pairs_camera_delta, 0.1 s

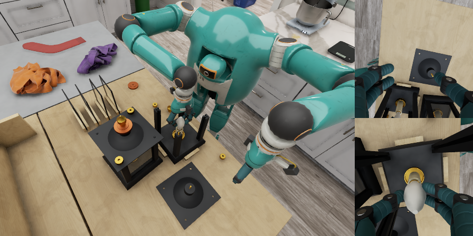R 11 16 772, -6 60 80, 85 -39 36, 27, tips 0 -22 145, 12 21 146, -12 22 146. L 191 145 536, -7 60 80, -69 55 -47, 64, tips 0 42 146, 12 -40 147, -12 -40 147. Base. Camera 770, 7 -59 -80

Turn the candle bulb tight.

R: position x=+0 y=+1 z=-1 rotation rx=-0.3 ry=+2.1 rz=+2.7 grip=-15 thumb thumb_x=+0 thumb_y=+13 thumb_z=-4 index index_x=+0 index_y=-8 index_z=-2 middle middle_x=+0 middle_y=-10 middle_z=-2 | L: position x=+0 y=+0 z=+0 grip=+1 thumb thumb_x=+0 thumb_y=+0 thumb_z=+0 index index_x=+0 index_y=+0 index_z=+0 middle middle_x=+0 middle_y=+0 middle_z=+0 | base forward=+0 left=+0 turn_left=+0.0
